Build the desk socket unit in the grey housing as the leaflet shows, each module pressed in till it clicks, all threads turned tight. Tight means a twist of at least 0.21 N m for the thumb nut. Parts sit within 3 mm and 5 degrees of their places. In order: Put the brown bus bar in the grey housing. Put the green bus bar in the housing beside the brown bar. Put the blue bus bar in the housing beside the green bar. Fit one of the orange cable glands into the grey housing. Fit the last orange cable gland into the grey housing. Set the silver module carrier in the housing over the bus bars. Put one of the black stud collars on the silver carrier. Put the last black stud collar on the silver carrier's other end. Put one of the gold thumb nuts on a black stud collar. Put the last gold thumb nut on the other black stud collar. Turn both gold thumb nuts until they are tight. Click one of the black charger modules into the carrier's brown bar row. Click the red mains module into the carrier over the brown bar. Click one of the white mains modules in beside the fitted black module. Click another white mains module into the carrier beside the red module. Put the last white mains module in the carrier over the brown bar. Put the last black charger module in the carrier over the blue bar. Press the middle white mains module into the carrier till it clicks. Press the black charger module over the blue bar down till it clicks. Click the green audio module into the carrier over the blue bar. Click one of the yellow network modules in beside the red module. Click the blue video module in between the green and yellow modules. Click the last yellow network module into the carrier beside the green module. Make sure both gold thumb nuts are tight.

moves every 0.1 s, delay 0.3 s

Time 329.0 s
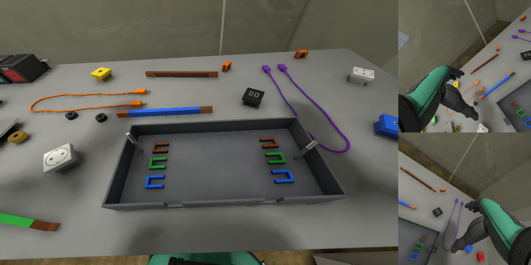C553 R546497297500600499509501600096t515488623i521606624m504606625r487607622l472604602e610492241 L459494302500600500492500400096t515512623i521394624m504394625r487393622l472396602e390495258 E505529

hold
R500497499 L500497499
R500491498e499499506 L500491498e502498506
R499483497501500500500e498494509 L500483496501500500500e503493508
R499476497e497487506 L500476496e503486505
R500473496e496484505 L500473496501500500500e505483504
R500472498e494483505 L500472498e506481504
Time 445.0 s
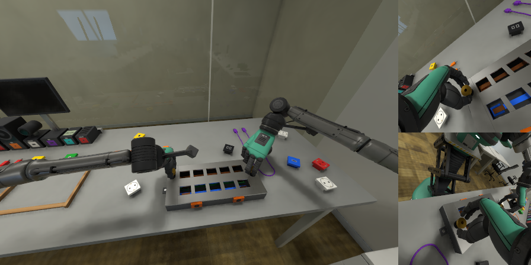C537 R549600326499600499429499430030t515525625i524570625m507570625r490540566l479539560e602551274 L473601326505600498512498401024t515473625i524435626m506434626r490459564l479460557e391550278 E505529

R500500500500510500500t503524492i498490497m499490496r500500497l500500497 L500500500500510500500t500490497i499505498m500505498l501500500
R500500500500523500500t504536484i498483494m499484493l501500497e516498486 L500500500500521500500t501483495i499508498m500508497r500500497l500500498
R500500499501538500500t504536484i498482494m499484493r500500497 L500500500500536500500t501477493i499511497m500511496l501500498
R500500499500548500500t504536483i497481493m499483492r500500497l501501498 L500500499500547500500t502470489i498514496m499514495l501500498
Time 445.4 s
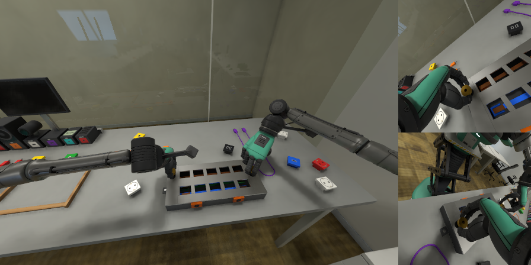C537 R549601326499600499428499431023t515528624i524566625m507567625r490540565l479539559e602552274 L473601326505600498510498400024t515473625i524435626m506434626r490459564l478461558e391550278 E505529

R500500499500552500500t505535484m499483493l501500498 L500499500501550500500m499514494r500500497l501499498e485487481
R499500499500552500500t506531487i497483494m500485494r500500497l500500498 L500499500501549499500t501475491i498512496m499513495l500500498
R499500499501551500500t506526491i498486496m501489496r500500497l500500498 L500500501501549499500t500481494i499509497m500510496r500500497l500500498
R500500499501551500500t505519493i499490497m501492497l500500498 L500500501500549499500t500485496i499507498m500508497r500499497l500500498
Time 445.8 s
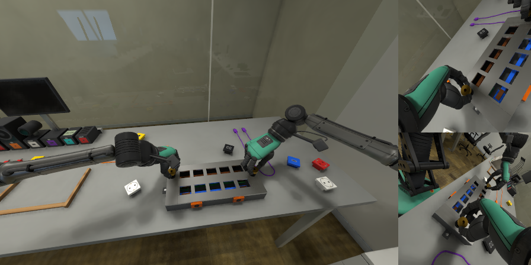C537 R549601326500600499402500479020t513531623i524566625m505565624r490540562l479540556e610552265 L473601326503600495458497409020t516471624i524436625m506435625r490459561l479460555e384547271 E505529

R500500499500549501500t504519494m500493497r500501497l500501498e514488476 L500500501500547500500t499490497i499505499m500506498l500499498
R499500500500548501500t503517495i499491498m499493498l500501498 L500500501501546500500t499492498i499503499m500504499
R499500500500547500500 L500500500501546500500t498494498i500502499m500503499r499499499l500499499
R499500500500548499500t504522493i498488497m500491497r499501499l500501499 L500500500500547500500i500503499r499499501l500499500
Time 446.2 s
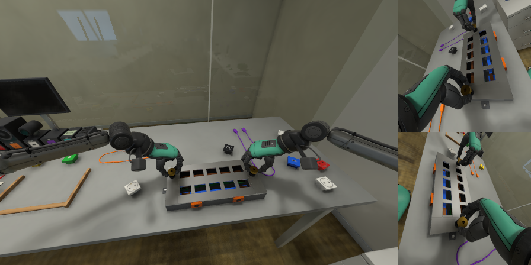C537 R549601326500600500413501549021t514530624i524566625m506565625r490540559l479540553e620549251 L473601326500600495410497456021t516471624i524436625m506435625r490459557l479460553e383544269 E505529

R499500500500550499500 L500500500499548500500t498491498i499505499m500505499l500500501e527505529
R499500500500553500500t504520493r499502499 L500500500500550500500t499485496i499507498m500508497
R499500501500555500500t504518494i499490497m500492497 L501500500500553500500t500477493i498511497m500512496
R499500501500557499500t504517495m500493497 L501500500500554500500t500477492i498512496m500512495r500500499l500500499
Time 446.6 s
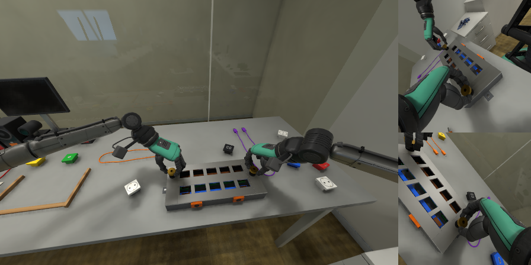C537 R548601326500600499462501592021t514530624i524566625m506565625r490541556l478541551e622547247 L473601326497600497402497518022t515472624i524435625m506434625r490458557l478459552e389547277 E505529

R499500501500555499500t503513497i499493498m500495498 L501500500500552501500t500483495i499508498m500509497e538498527
R499500501500546498500t501505499i499498500m500498500 L500500500500543501500t500494498i500502499m500502499l501500500
R499499501499534498500t501500500i500501500m500501500r500499500 L500499500500532501500t500501500i500499500m500499500r500500501l500500501
R499500501499519499500t501500500i500502500m500501500 L500500500500518501500t500501500i500498500m500498500r500500501
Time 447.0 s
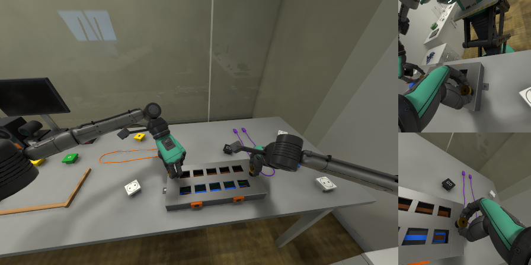C537 R548601326498600499537501593021t514529624i524566625m507565625r490543556l478542551e616552257 L473601326496600500439498579020t515471624i523437625m506435625r490458557l478459552e403549289 E505529

R500500500499505499500t501499500i500502500m500502500 L500500500500505500500t500502500i500498500m500498500
R500500500499489499500t501499500i500503500m500502500 L500500500500489498500t499502500i500497500m500497500
R501500500499475499500t501497499i500504500m500504500 L500499500499474495500t499504500i500496500m500496500
R501500500500458500500i500502500m500503500r500501500 L499499499499458496500t500503500e466501479
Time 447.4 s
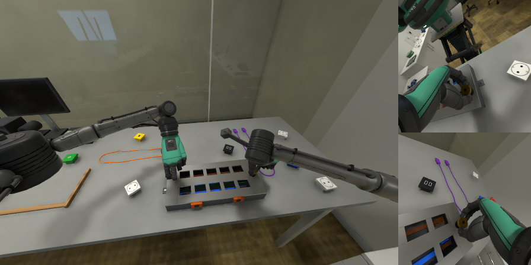C537 R548601326499600500570501571025t513527625i524567625m507567625r490542556l478542551e606557267 L473601326496600502473497596025t516473624i524434625m506433626r490458558l478459553e412548294 E505529

R501500499500446500500m500501500 L499499499500446498500t500502500i500498500r500500502l501500502
R501499498500440500500t500498500r500499502l500499501 L499499499500440499500i500499500r500500504l500500503
R501499498500440501500t501499501r500498506l501498505e523480464 L500499499500440499500r500502506l501502505e460493462
R502499500500444501500r500500505l500499504 L500499499500444499500
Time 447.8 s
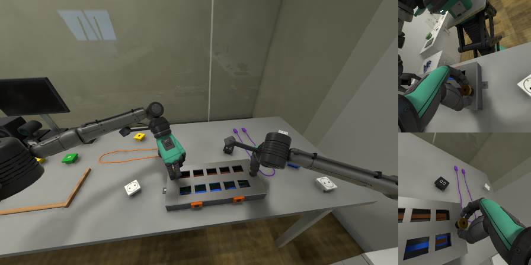C538 R548601326500600498534502594031t514524624i524571625m507571625r490542556l478542551e612555261 L473601326500600500436500577032t515477624i524430625m506429626r490458558l478459553e405549290 E505529

R502499501501449501500r500500503l500499503 L500499500500449499500r500502503l500500502
R501500501500452501500m500501500r500500502l500500502 L500500500500451499500r500500502l501500502
R501500501500453501500r500500502 L501499499500453499500
R500499501500453501500r500500502l501500502e494501514 L501498499500454499500
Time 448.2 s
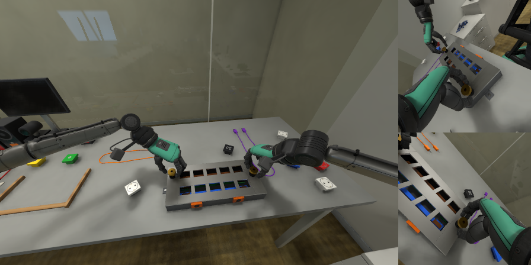C537 R548601326501600499456502590032t514523624i524570625m507570625r490541561l478540555e621548248 L473601326500600500400500506033t515477624i524430625m506429626r490460564l478461558e389547277 E505529

R500500501500453501500r500500502 L501499499500454499500
R500499501500453501500r500500502l500500502 L501500500500453499500e501514498
R500500500499451501500r500500502 L501499500500451499500e508524505
R500500501500446500500l500500501 L501500501500446500500
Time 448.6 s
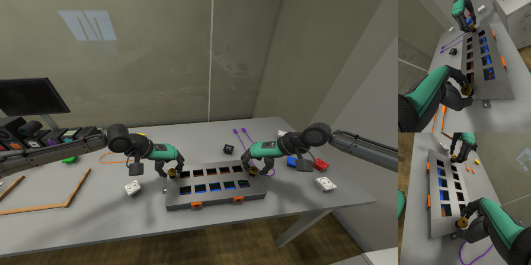C537 R548601326501600499410501544033t515523625i524570625m507571625r490541563l478540557e621548249 L473601326500600500417500444033t515477624i524430625m506429626r490460566l479461559e382545268 E505529

R500499501500443500500t500504500i500497500m500497500r500499501 L501499502500442500500t500497500i500502500m500503500
R500500501500450500500t500506500i500495500m500495500 L500499501500449500500t500495500i500504500m500506500
R500500501500465499500i500495500e477497525 L500499500500464500500i500504500
R500500500500492499500t500501500i500499500m499500500 L500500500500491501500t500499500i500502500m500501500
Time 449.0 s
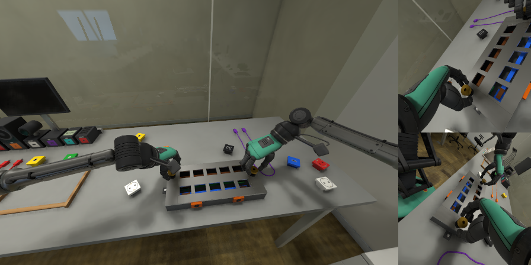C537 R549601326499600500404499473033t515523625i524570625m507571625r490541565l478540559e613551262 L473601326501600500475500403033t515477624i524430625m506429626r490460566l479461559e385552270 E505529

R500499499500517499500t501511497i499495498m500496498r500500499 L500500500500518501500t501490497i499503499m500504498r500500499l500500499
R501500498500540499500t502525491i498488496m499489496r500500497l501500498 L499500499500541501500t502476492i498510497m499511495r500500497l500500497
R501500499500554499500t505536483i497481493m499483492e533496461 L499500499500554501500t503466486i498515495m499516493
R500499499500556500500t505535484m499483493r500500497l501500497 L499500500500556501500t503465484i498516494m499517492r500500497l501500497e477477476
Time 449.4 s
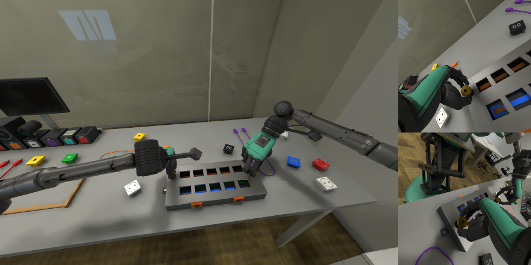C537 R548601326499600499418499443025t515527625i524567626m506568625r490540566l478540559e604551271 L473601326501600501509501400026t515474625i524434625m506433626r490460566l479461559e393558277 E505529

R500499499501552501500t505535484i497481494m500482493r500500497 L499499500501552500500t502466485i498517494r500500497l501499498
R499499500501549501500t505534484l500500498 L499499501501549499500t502466485i498518494m500518492l501499498
R499499500500548500500t505533485i497482494m500484493r500500497l500500498 L500499502500548499500t501467485r500500497l500500498
R499499500500548500500t504528488i498485495m500486494l500501498 L500499502500548499500t500469487i497516495m501517493l500500498
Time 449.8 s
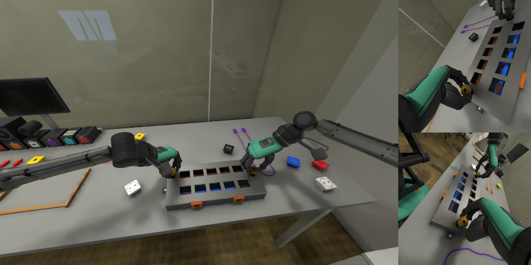C537 R549601326501600499400501510020t514531624i524566625m505566624r490540563l479540556e615550259 L473601326499600500442500418020t518470623i524435624m505435624r490460562l479461556e384551268 E505529

R499499500500547500500t503521493i498489497m500490497r500501497l500501498 L500499502500548500500t499472489i497513496m501515494r500499497l500500498
R499499500500547501500t503515495i499492498m501493498r500501497l500501498 L500500502500547500500t498475490i497511496m501512495l500499498e517506523
R499500500500548500500t502512496i498494498m501495498l500501498 L500500502500548500500t497478492i498510497m501511496r500499498
R499500500500552500500t502509498i499495499m500496499r500501498l500501498 L501500502500552500500t496481494i498508498m501509497r500499498l500499499
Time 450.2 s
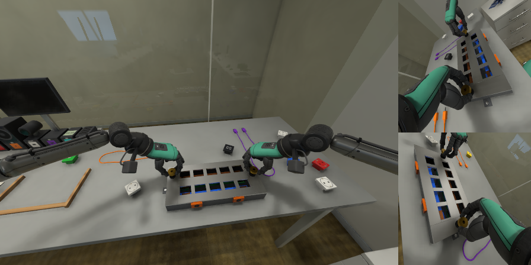C537 R548601326500600499429501570020t514531624i524565625m505566625r490540559l479540554e622547248 L473601326500600500404500472019t518470624i524436625m504435625r490460559l479460553e383549268 E505529

R499500501500557499500m500494498 L501500502500557500500t496483495l500499499
R500499501500561499500t504517495i498491498m500490497r499502500 L501500501500561500500t496483495r499499499e542501537
R500499501500561499500t503517495m500491497 L501500501500561500500t497488496i498506498m501507497r500499500
R500499501500551499500t501506498i500497499m500498499r500500501 L501500501500551500500t500496499i500502499m500502499e538494528
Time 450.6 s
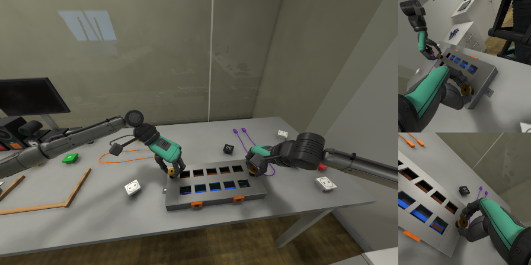C537 R548601326499600499490501599022t514530624i524566625m506567625r490541556l478542551e621548249 L473601326500600501409500541020t517470624i524435625m505435625r490458557l478459552e392552279 E505529

R500499500499538499500t499500500i500501500m500502500r501499500 L501500501500538500500t501500500i500499500m499500500r500501500
R500499500499521499500t500499500i500502500m500503500 L501500500500521501500t501501500i500499500m500499500r500501500
R500499500499506499500t501499500i500503500m500503500 L501500500500506501500t500502500i500498500m500498500
R500500499499489499500t501498500i500503500m500503500e507493495 L500500500500489501500t500502500i500498500m500497500
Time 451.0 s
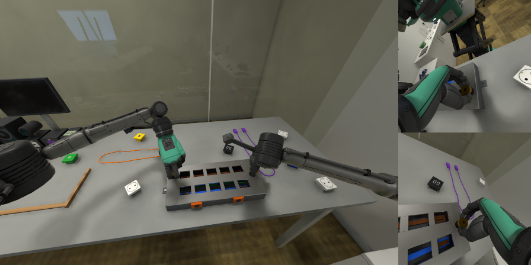C537 R548601326499600500561501579023t513528624i524565625m506567625r490542557l478542551e610555264 L473601326501600501462500592022t517471624i525434625m505434625r490458556l478458551e407552291 E505529

R500500499499475499500t501497500i500504500m500503500 L500500499500475500500t500504500i500497500m500496500
R501500499499459500500m500501500 L500499499499458500500i499497500m500498500
R501500499500446500500t500497500i500501500r500498503l501498502 L500499499499446499500r500500501l500501501e460500472
R501500499500440501500t501498500m500499500r499499506l500498505 L499499499500440499500t499502500i499500500m501500500r500501502l500502504
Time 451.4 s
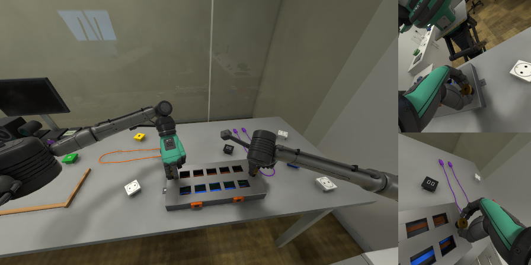C537 R548601326499600499562501578029t514526624i524569625m506571625r491541557l478542551e607556267 L473601326500600501463499593027t517473624i525431625m505432625r490459556l478458551e410552293 E505529

R501499498500440501500l500499504e523482464 L499499499500440499500t498501500r500501506l500501503
R502498500501445501500r500499503l500499503 L500499499500445499500r500501504l501501505
R501499501501450501500r500500502l500500502 L500499499500450499500m501499500r500500503l501501504
R501500501500453501500r500500502e502493497 L501499499500453499500r500500502l501501504
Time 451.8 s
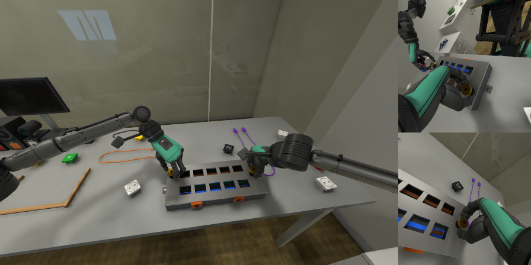C537 R548601326500600498493502600033t514523624i524571625m506571625r490540561l478540554e618551253 L473601326500600501410499543032t517477624i524429625m505430625r490459558l478460553e396551283 E505529

R501500501500454501500r500500502l501500502 L501499499500454499500i500499500r500500502
R501499501500454501500r500500502l501500502 L501499499500455499500r500500502l500500502
R500501500499453501500r500500502 L501500499500454499500r500500502
R500500501500451501500l500500502 L501499500500452499500r500500502e501514497
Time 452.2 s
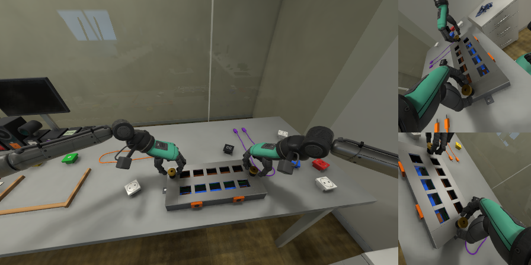C537 R548601326501600499430501571033t515523624i524571625m506571625r490540564l478540557e622546247 L473601326500600500404500474032t515477624i524430625m506429625r490460563l479461558e385549271 E505529

R500500501500449501500 L500500500499449499500e508526504
R500499501500445500500 L500500500499444499500
R499498501500443500500t500503500i500497500m500497500e467502542 L500499501500442500500t500498500i500502500m500503500
R499499500500450500500t500505500i500495500m500495500 L500499502500450501500t500496500i500504500m500505500
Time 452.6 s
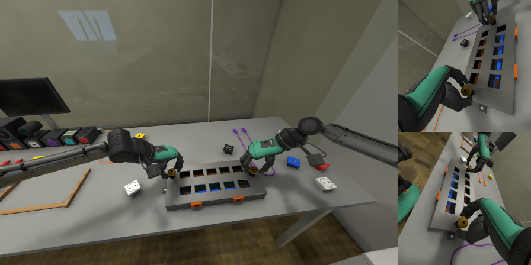C537 R549601326500600499401500512033t515523624i524571625m506571625r490540566l479539559e618548254 L473601326500600500440500420033t515477624i524429625m506429625r490460565l479461560e382549267 E505529

R500500500500463499500t500505500i500495500m500495500 L500499501500462501500m500505500
R501500500500479499500t500501500i499499500m500499500 L500500499500479501500t500497500i500504500m500504500
Rt501511497i499494498m500495498r500500499l500500499 L500500499500492501500t500498500i500501500m500501500
Rt502525491i498487496m500489495r500500497l500500497 Lt501485496i499507498m499508497r500500499l500500498
